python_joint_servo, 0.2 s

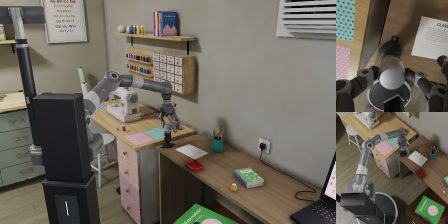R joints 8 67 -56 66 27 85 40, 625 -410 161, -1 -2 -100, -58 -82 3, 44, tips 0 -35 175, 30 95 176, 0 32 177, -30 95 176. Torso joints 775. Base. Camera -1233 -630 902, 94 11 -32, 11 -99 -1
arm.servo_j([0.142, 1.166, -0.985, 1.146, 0.476, 1.486, 0.701])
arm.gripper.move(0.044)
arm.move_thumb(0.000, -0.035, 0.175)
arm.move_index(0.030, 0.095, 0.176)
arm.move_middle(0.000, 0.032, 0.177)
arm.move_ring(-0.030, 0.095, 0.176)
torso.move(0.775)
base.move(0.000, 0.000, 0.000)

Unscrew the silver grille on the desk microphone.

arm.servo_j([0.170, 1.116, -0.893, 1.164, 0.418, 1.416, 0.307])
arm.gripper.move(0.029)
arm.move_thumb(0.000, -0.011, 0.168)
arm.move_middle(0.000, -0.003, 0.164)
